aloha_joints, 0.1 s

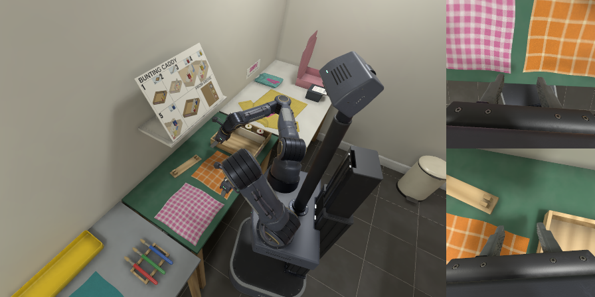R joints 73 68 86 120 -109 68 48, 486 -295 88, 52 3 -85, 4 -100 -1, 55. L joints -25 33 19 129 -57 37 73, 316 13 101, 19 -6 -98, -30 -95 0, 55. Torso joints 469. Base. Camera 167 640 1065, 19 -67 -72, -96 -29 2
[-0.430, 0.568, 0.335, 2.253, -0.992, 0.642, 1.273, 0.50, 1.272, 1.185, 1.508, 2.100, -1.905, 1.188, 0.843, 0.50, 0.469, 0.000, 0.000, 0.000]

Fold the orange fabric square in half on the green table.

[-0.561, 0.691, 0.337, 2.163, -1.010, 0.662, 1.394, 0.50, 1.066, 1.225, 1.412, 2.099, -2.026, 1.330, 1.190, 0.50, 0.469, 0.000, 0.000, 0.000]
